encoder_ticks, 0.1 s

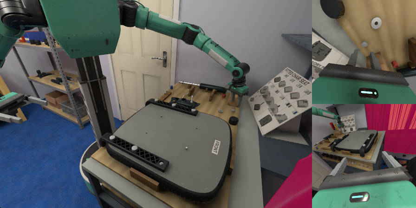R joints -56 30 27 129 -62 48 -89, 292 -316 229, 63 73 -26, 76 -65 -1, 110. L joints 61 56 -86 52 77 -61 -105, 627 655 84, 6 19 -98, -96 29 0, 37. Torso joints 806. Base. Camera 947 -195 523, -70 51 -51, 59 80 -1
1409,2393,2360,3517,1342,2592,1038,110,2742,2681,1072,2635,2928,1357,848,37,806,0,0,2048

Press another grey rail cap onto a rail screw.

1409,2392,2360,3517,1343,2592,1037,110,2727,2662,1076,2600,2930,1375,831,37,806,0,0,2048
